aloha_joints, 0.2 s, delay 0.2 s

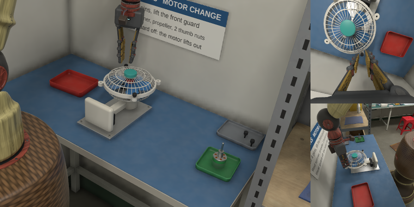R joints -18 26 26 80 1 48 -17, 634 201 954, -1 1 -100, -56 83 2, 22. Torso joints 244. Base. Camera -216 -705 1565, 63 56 -54, 70 -71 9
[-0.313, 0.448, 0.456, 1.403, 0.024, 0.839, -0.302, 0.17, 0.244, 0.000, 0.000, 0.000]

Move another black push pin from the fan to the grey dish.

[-0.311, 0.471, 0.466, 1.395, 0.024, 0.815, -0.304, 0.17, 0.244, 0.000, 0.000, 0.000]
